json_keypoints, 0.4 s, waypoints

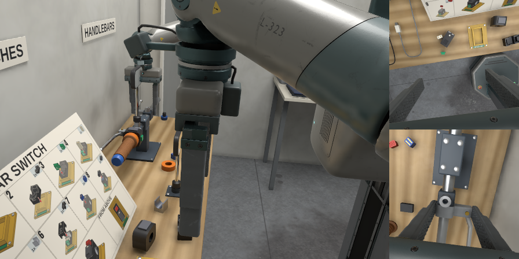R 688 -336 125, -1 -2 -100, 100 1 -1, 71. L 417 437 298, 0 0 -100, 0 -100 0, 128. Base. Camera 392 817 553, 8 -92 -39, -99 -11 6
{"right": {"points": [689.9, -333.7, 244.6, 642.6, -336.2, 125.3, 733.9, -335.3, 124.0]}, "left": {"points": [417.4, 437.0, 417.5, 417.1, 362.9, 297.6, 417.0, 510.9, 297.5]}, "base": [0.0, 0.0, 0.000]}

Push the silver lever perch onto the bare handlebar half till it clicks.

{"right": {"points": [690.5, -336.9, 244.9, 636.3, -338.7, 126.0, 739.6, -336.7, 123.8]}, "left": {"points": [417.2, 436.8, 417.6, 416.9, 362.7, 297.6, 416.9, 510.7, 297.6]}, "base": [0.0, -0.2, -0.001]}
